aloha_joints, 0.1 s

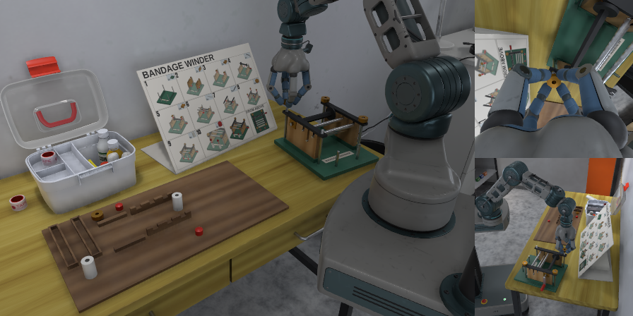R joints 79 -48 36 86 0 58 -157, 473 -392 153, 0 0 -100, -59 80 0, 21, tips 0 -20 156, 20 0 157, 0 20 157, -20 0 157. Torso joints 582. Base. Camera 32 637 624, 44 -73 -52, -86 -52 0
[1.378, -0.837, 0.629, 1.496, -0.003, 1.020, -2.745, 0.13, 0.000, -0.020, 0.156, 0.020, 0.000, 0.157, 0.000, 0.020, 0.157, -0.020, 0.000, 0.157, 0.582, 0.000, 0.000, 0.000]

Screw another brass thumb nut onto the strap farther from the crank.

[1.379, -0.838, 0.636, 1.500, 0.005, 1.004, -2.750, 0.04, 0.000, -0.014, 0.153, 0.009, 0.000, 0.152, 0.000, 0.010, 0.152, -0.009, 0.000, 0.151, 0.582, 0.000, 0.000, 0.001]
